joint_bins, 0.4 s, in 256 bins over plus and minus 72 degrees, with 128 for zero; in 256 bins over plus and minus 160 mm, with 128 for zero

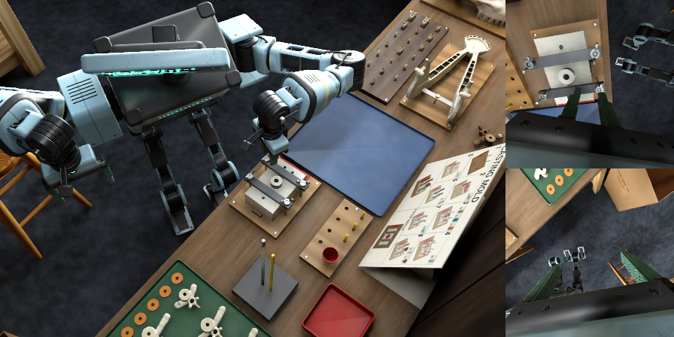R joints 30 131 35 109 138 -97 38, 380 -322 279, 0 0 -100, 0 -100 0, 110. L joints 139 39 -78 115 110 -104 -8, 430 152 148, 0 0 -100, -100 -4 0, 32. Torso joints 284. Base. Camera 1021 -187 1201, -47 22 -85, 45 89 -1

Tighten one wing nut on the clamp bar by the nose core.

128 128 128 128 128 128 128 255 134 124 116 113 127 133 197 74 129 128 128 128
